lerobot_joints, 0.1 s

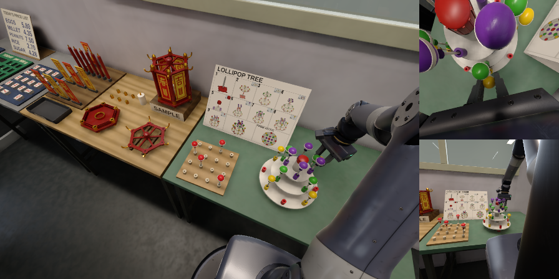R joints 6 43 82 5 61 -143, 520 -26 142, -10 9 -99, 71 70 -1, 25. Torso joints 539. Base. Camera 9 185 757, 55 26 -80, 42 -91 0
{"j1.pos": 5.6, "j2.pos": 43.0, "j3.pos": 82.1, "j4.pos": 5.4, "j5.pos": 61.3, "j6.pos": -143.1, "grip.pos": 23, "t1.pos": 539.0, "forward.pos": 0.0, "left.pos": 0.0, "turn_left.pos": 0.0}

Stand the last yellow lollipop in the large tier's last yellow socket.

{"j1.pos": 5.5, "j2.pos": 44.2, "j3.pos": 82.7, "j4.pos": 5.5, "j5.pos": 59.5, "j6.pos": -143.2, "grip.pos": 17, "t1.pos": 539.0, "forward.pos": 0.1, "left.pos": 0.1, "turn_left.pos": 0.0}
